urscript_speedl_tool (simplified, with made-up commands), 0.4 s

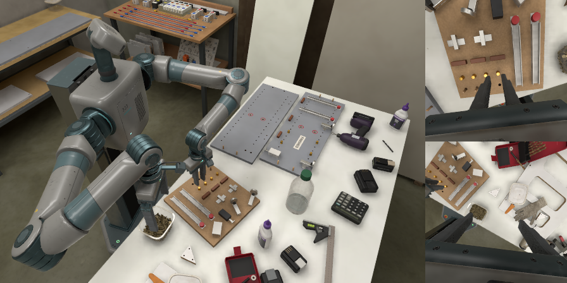R -180 807 507, 0 100 0, -13 0 -99, 122. L -79 1087 829, 0 100 1, -70 0 -72, 28. Base. Camera 1971, -1 71 70, 100 2 0

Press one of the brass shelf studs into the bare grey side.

right: speedl(in_tool([0.000, -0.001, 0.000, 0.00, 0.00, 0.00]), a=5)
right: rq_move(12)
left: speedl(in_tool([0.000, 0.006, 0.023, 0.01, 0.02, 0.02]), a=5)
left: rq_move(199)
set_base([0.000, 0.000, 0.000])
